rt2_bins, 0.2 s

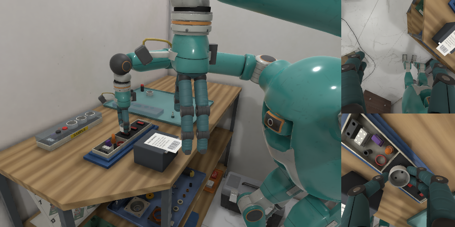R 664 -136 68, 0 0 -100, 19 -98 0, 33, tips 0 -25 145, 12 24 146, -12 26 146. L 522 263 288, 0 0 -100, 0 -100 0, 126, tips 0 75 145, 12 -74 147, -12 -74 147. Base. Camera 597 598 462, -13 -90 -42, -99 13 3

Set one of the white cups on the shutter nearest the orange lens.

0 129 129 125 128 128 132 218 128 128 128 128 128 128 128 128 128 128 128 128 128 128 128 0 128 128 128 128 128 128 128 128 128 128 128 128
